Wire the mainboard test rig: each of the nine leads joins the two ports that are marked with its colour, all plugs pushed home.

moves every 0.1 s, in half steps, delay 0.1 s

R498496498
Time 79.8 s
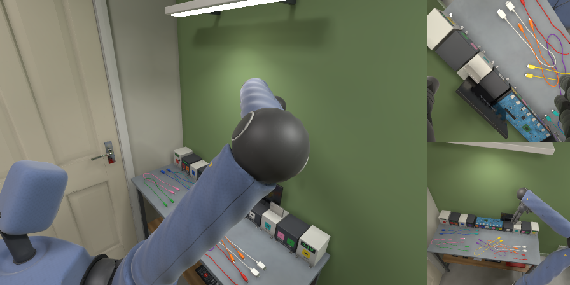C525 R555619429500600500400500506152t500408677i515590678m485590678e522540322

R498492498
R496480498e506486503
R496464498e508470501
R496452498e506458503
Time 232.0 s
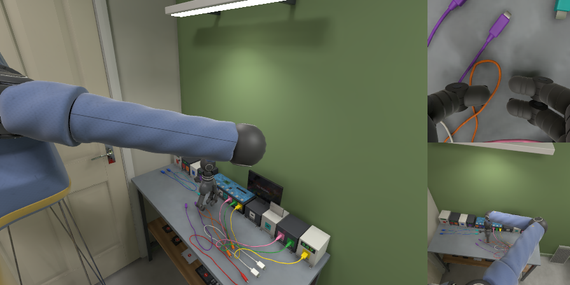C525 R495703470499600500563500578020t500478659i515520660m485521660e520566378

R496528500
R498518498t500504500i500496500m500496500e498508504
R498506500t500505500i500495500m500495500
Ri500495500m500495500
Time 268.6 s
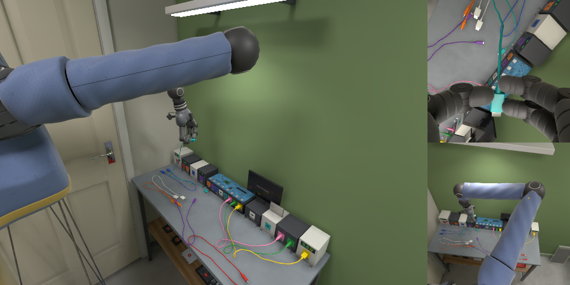C525 R472613496522597512526483595006t500483659i515508661m485515660e515507403

R491388493501478490500e487420472
R490386495501480490500e483416470
R489388493501480490500e481420466
R491388493503478490500e482424458
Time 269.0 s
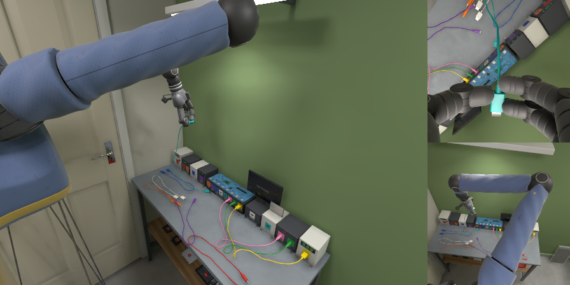C525 R471589495526595517509480598006t500483659i515508661m485515660e512489398

R491388493503478490500e483430454
R491388493503478490500e483436452
R491392493503480490500e483442452
R493400493505480492500e483450450
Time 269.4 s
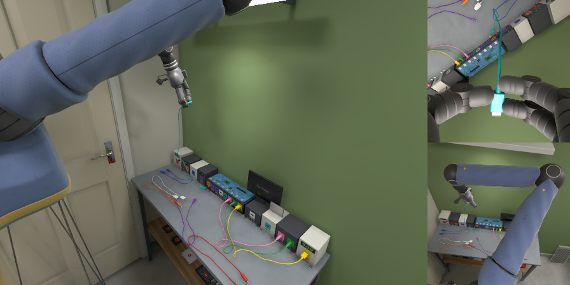C525 R470565493530592525491477597006t500483659i515508661m485515660e507473389

R492420495503484494500e483452454
R494444495503490494500e478452462
R494470499e486470476
R494490499500498500500
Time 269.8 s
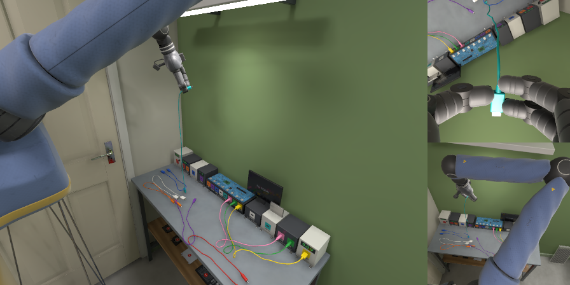C525 R469550492531590530480475595006t500483659i515508661m485515660e501459379

R496498502
hold
hold
hold
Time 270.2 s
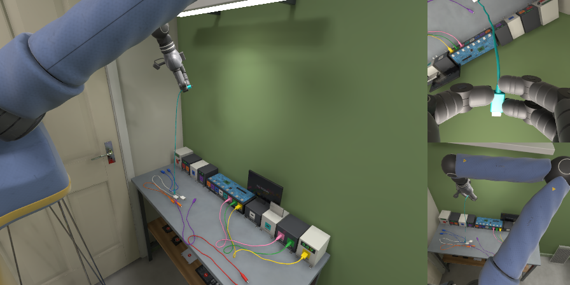C525 R469550493530590530479475595006t500483659i515508661m485515660e501459379

hold
hold
hold
hold
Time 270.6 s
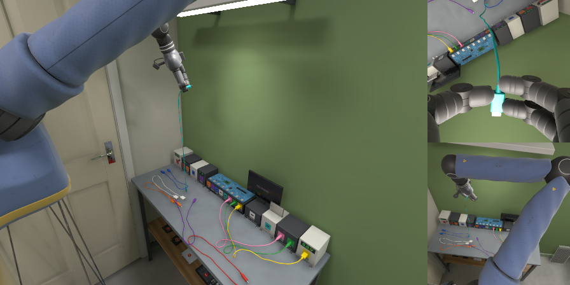C525 R469550492530590530479475595006t500483659i515508661m485515660e501459379

hold
hold
hold
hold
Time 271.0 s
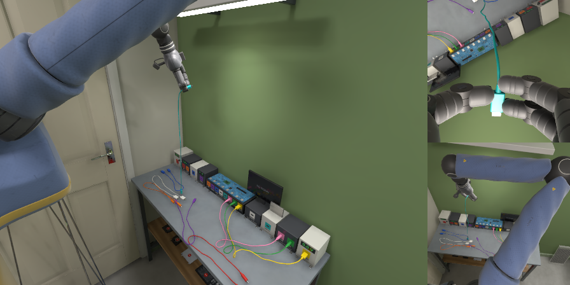C525 R469550492530590530479475595006t500483659i515508661m485515660e501459379

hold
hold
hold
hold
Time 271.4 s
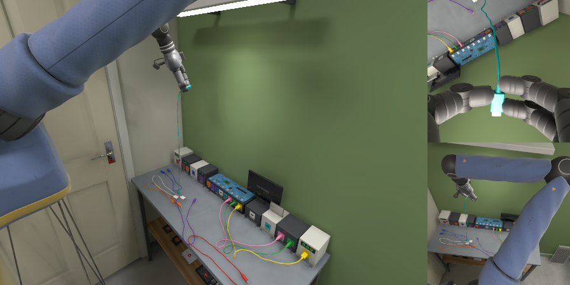C525 R469550492530590530479475595006t500483659i515508661m485515660e501459379

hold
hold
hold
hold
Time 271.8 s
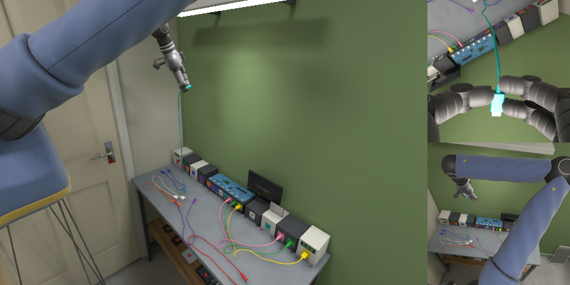C525 R469550492530590530479475595006t500483659i515508661m485515660e501459379

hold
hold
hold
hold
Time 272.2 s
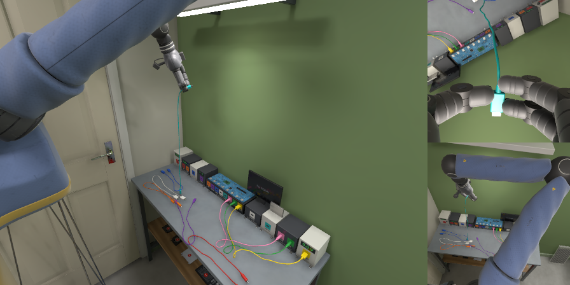C525 R469550492530590530479475595006t500483659i515508661m485515660e501459379

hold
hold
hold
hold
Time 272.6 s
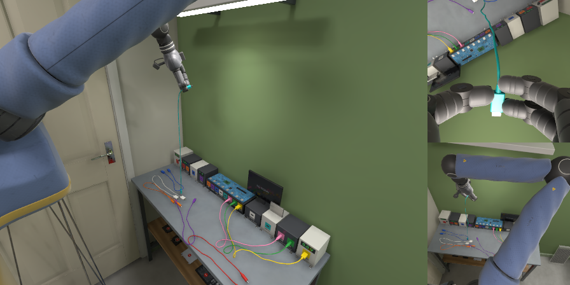C525 R469550492530590530479475595006t500483659i515508661m485515660e501459379

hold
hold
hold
R514498485502496500500e511506457
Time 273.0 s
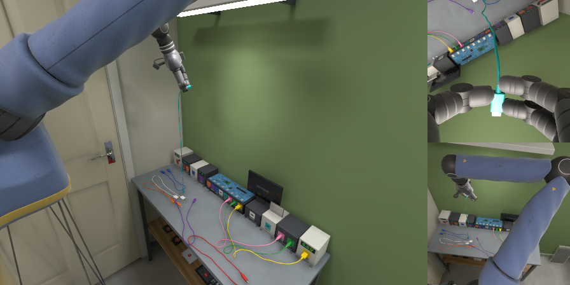C525 R469550492530590530479475595006t500483659i515508661m485515660e501459379

R532498467506490503500e523520418
R550496449508486505500e538546383
R561498440510484505500e544570368
R566502441512482505500e540582361
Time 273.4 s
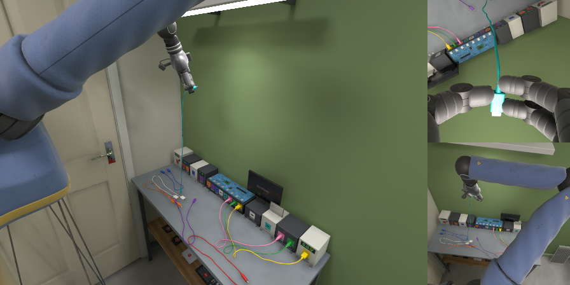C525 R477550485526590536472471592006t500483659i515508661m485515660e505463364

R564502442509482507500e532586363
R562508442509482507500e522590368
R566522441507482507500e515596371
R569536437503484506500e510598382
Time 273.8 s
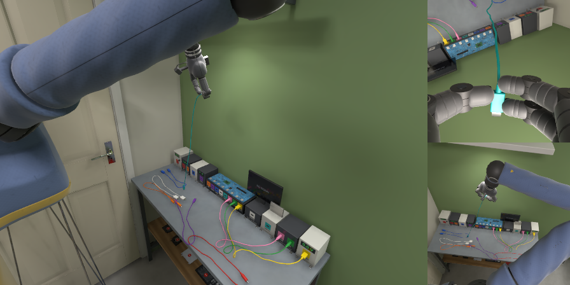C525 R492552472516588546462463585006t500483659i515508661m485515660e512480335

R564554440501486506500e504592402
R556568447497488506500e500576424
R545580456494490503500e501562450
R538586462492492501500e502554466
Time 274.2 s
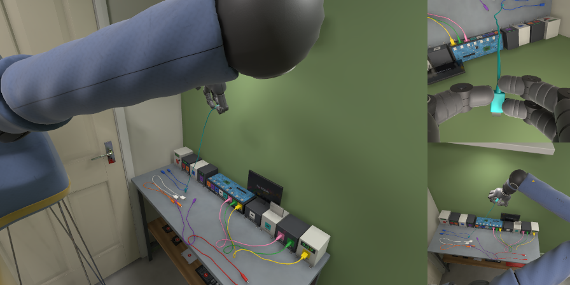C525 R506566459506588547455461580006t500483659i515508661m485515660e513498315

R534592465490494501500e502546478
R534592467490494501500e502540482
R534592467490494501500e502534484
R534592465490494501500
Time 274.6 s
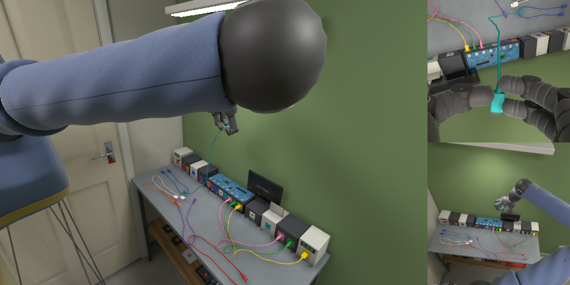C525 R515586452503591540451466580006t500483659i515508661m485515660e513507310

R534592465490494501500
R532592465488494501500
R532592467488494501500e506524503
R531592469490494501500e505524507
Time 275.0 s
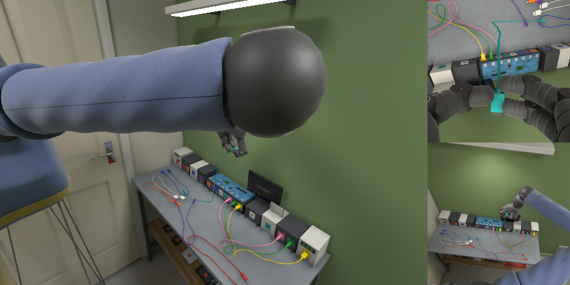C525 R523608444499595532448472580006t500483659i515508661m485515660e514514309

R534592467490494499500e505524507
R534594465490494499500e507526513
R534592467490494499500e508522517
R534592465490492499500e508520517
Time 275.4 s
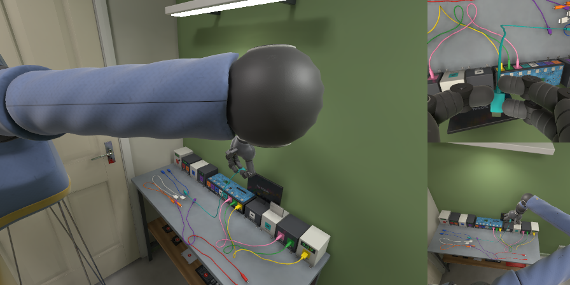C525 R531629437497597525444478580006t500483659i515508661m485515660e516518311

R534590467490492499500
R532592467488494499500
R532592467488494497500
R534592467490492497500e512520535
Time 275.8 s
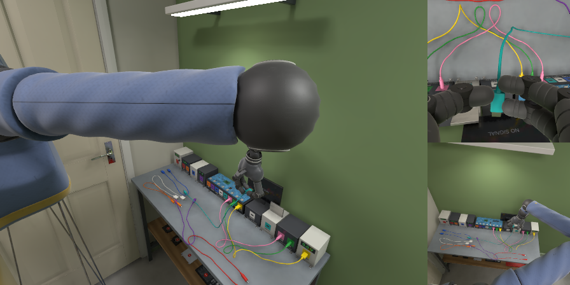C525 R539650429496599516439484578006t500483659i515508661m485515660e518523316

R534592467490492497500
R531590469490494497500
R529588473492494497500
R528580481492494497500
